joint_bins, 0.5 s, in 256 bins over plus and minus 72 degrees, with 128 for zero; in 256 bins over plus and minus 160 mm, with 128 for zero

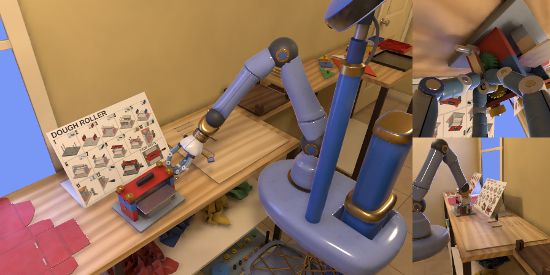R joints -12 23 25 125 94 19 -160, 406 378 88, 17 68 -71, -31 72 62, 10, tips 0 -10 144, 13 5 145, -14 5 145. Torso joints 517. Base. Camera -396 905 909, 62 -53 -58, -66 -75 -1

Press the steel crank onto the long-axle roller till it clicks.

128 128 128 128 128 128 128 39 128 120 129 143 134 133 113 134 133 128 128 128 128
